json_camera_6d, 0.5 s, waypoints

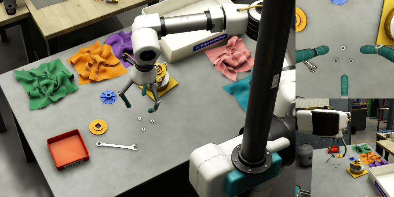R -23 14 1661, -6 57 82, 95 -21 22, 68, tips 0 -41 200, 35 20 200, -35 20 200. Base. Camera 1468, 6 -57 -82
{"arm": {"position": [-0.023, 0.014, 1.661], "rotation": [-0.299, -0.794, 0.528, 0.952, -0.214, 0.218], "gripper": 0.068, "thumb": [0.000, -0.041, 0.200], "index": [0.035, 0.020, 0.200], "middle": [-0.035, 0.020, 0.200]}, "base": [0.000, 0.000, 0.000]}

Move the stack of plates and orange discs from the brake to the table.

{"arm": {"position": [0.007, -0.069, 1.677], "rotation": [-0.515, -0.721, 0.464, 0.855, -0.397, 0.333], "gripper": 0.081, "thumb": [0.000, -0.047, 0.200], "index": [0.040, 0.023, 0.200], "middle": [-0.040, 0.023, 0.200]}, "base": [0.000, 0.000, 0.000]}
